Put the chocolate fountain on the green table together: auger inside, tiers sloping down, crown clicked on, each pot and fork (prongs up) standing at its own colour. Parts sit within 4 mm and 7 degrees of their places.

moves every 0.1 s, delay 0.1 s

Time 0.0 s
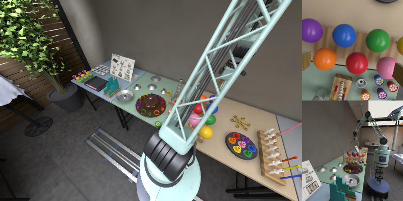C546 R629640400500600500449500414176e577464346

hold
B502500500
B506500500
B512500500
B518500500
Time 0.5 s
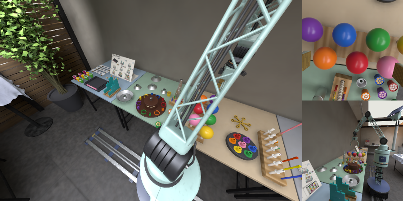C546 R628640400500600500449500414176e577464346

B524500500
B530500500
B536499500
B541499500
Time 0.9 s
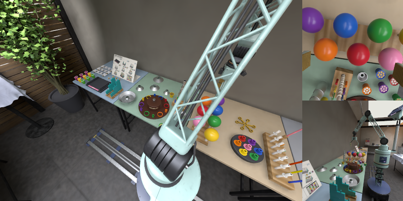C546 R628640400500600500449500414176e577464346

B546500499
B550500499
B554499500
B558499500
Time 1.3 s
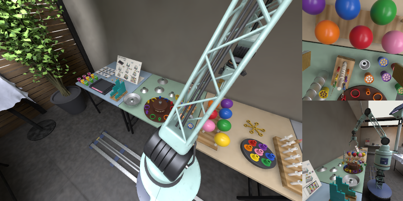C546 R628640400500600500449500414176e577464346

B562500500
B565500499
B568499500
B570499499
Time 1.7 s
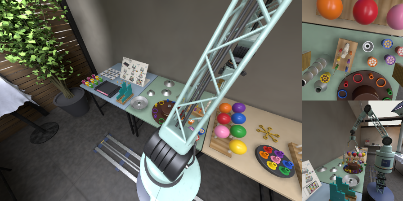C546 R628640400500600500449500414176e580464344

B571500500
B572500500
B573500500
B573499499
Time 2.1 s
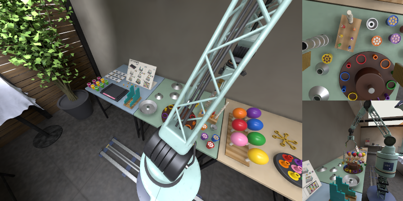C546 R628640400500600500449500414176e580464344

B572499499
B571500499
B570500500
B568500500
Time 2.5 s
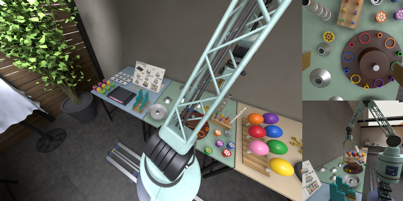C546 R629640400500600500449500414176e577464346

B565500500
B562499499
B558500499
B554500500
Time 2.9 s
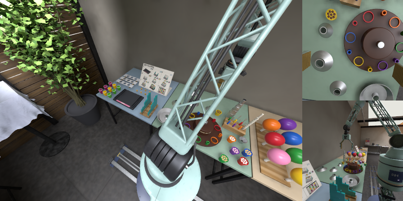C546 R628640400500600500449500414176e579464344

B550500500
B546500500
B541500500
B535500500
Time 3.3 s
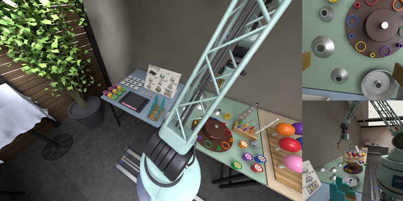C546 R629640400500600500449500414176e579464345

B529500500
B524500500
B518500500
B512500500
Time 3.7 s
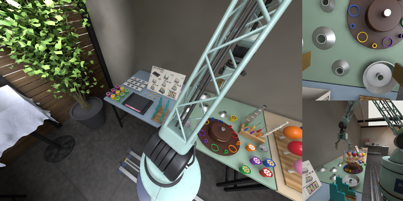C546 R628640400500600500449500414176e577464346

B506500500
hold
hold
hold
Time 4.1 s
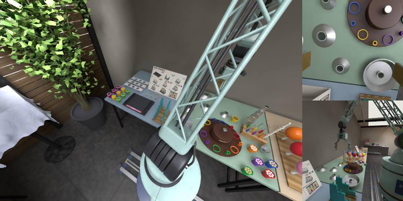C546 R628640400500600500449500414176e577464346

R500502500
R500506500e500506500
R500511500e499512500
R500517500e499517499
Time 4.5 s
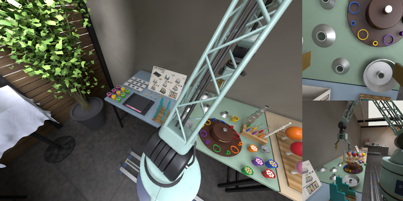C546 R628640400500600500449500414176e577463346

R500521500e500520500
R500526500e501523502
R500526500e502524502
R500525500e501523502
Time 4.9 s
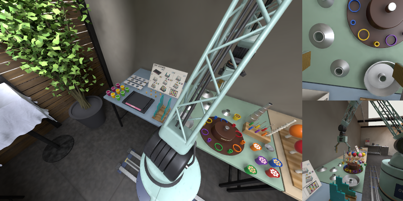C546 R628641400500600500449500414176e577465347

R500521500e499521500
R500520500e499521500
R500521500e499521500
R500523500e500522501
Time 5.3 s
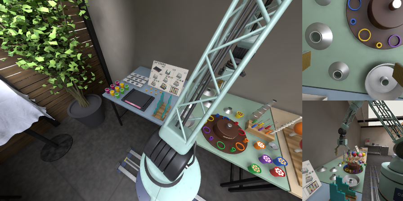C546 R629641400500600500449500414176e577465347

R500522500e499522500
R500521500e499522499
R500521500e499522500
R500522500e500522500
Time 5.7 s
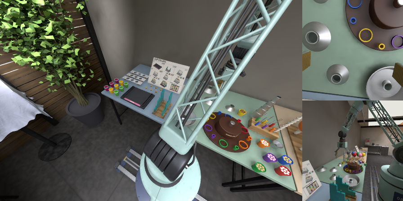C546 R629641400500600500449500414176e577464347

R500522500e500522500
R500522500e499522500
R500522500e499522500
R500522500e499522500
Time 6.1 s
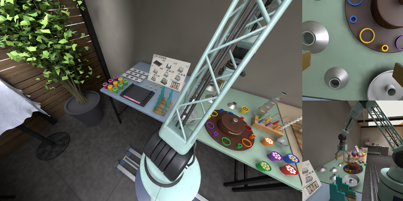C546 R628641400500600500449500414176e577465347

R500522500e499522500
R500522500e499522500
R500521500e499522500
R500518500e498520498
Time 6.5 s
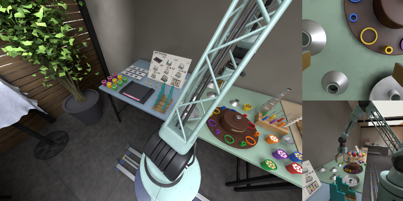C546 R628641400500600500449500414176e577465347

R500514500e497517498
R500508500e498510498
hold
hold
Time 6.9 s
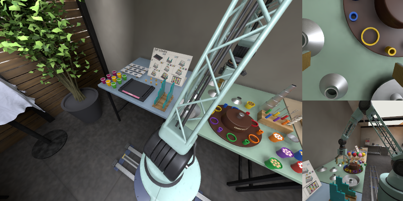C546 R628639400500600500449500414176e576464346

R492501497
R481502493
R465503488500501500500
R454504484500501500460
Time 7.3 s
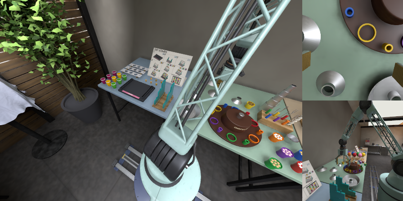C546 R623640399500600500449500414176e575463346

R447505481500501500460
R445505480500501500460
R444506480499501501460
R445506480499501502460
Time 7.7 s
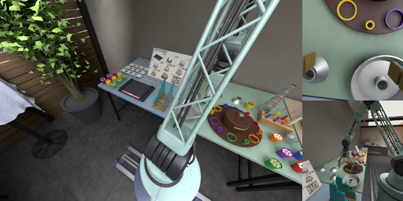C546 R601642391502600501447502415153e564457342

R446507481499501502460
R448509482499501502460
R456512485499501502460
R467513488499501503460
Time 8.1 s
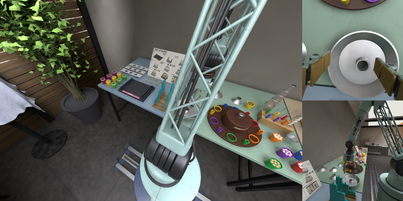C546 R579645383503600500446502416095e553454341

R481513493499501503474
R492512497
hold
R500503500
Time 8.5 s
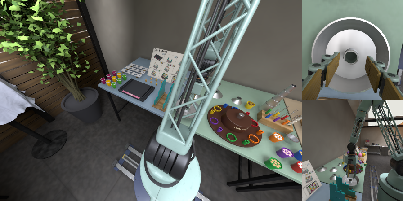C546 R572650380501600500445500417062e551455345

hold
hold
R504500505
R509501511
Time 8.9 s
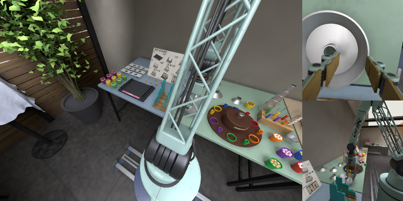C546 R573651381500600500445500417062e552455346

R516502520
R520502525
R518505522
R512509515
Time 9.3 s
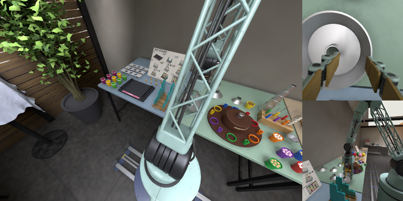C546 R579651389500600499445499417062e555458349

R506513508
R502515503
R500516500
R500516499
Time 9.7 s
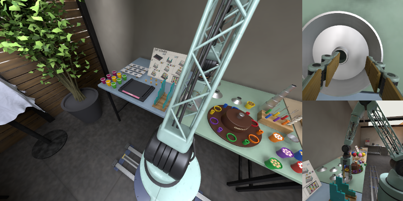C546 R581657392500600499445499417062e559462355

R499515499
R498516497499500500468
R498514496
hold
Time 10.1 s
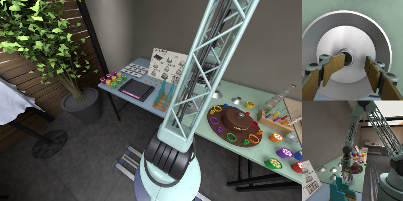C546 R582661392501600502445502417049e562464359

hold
hold
hold
hold
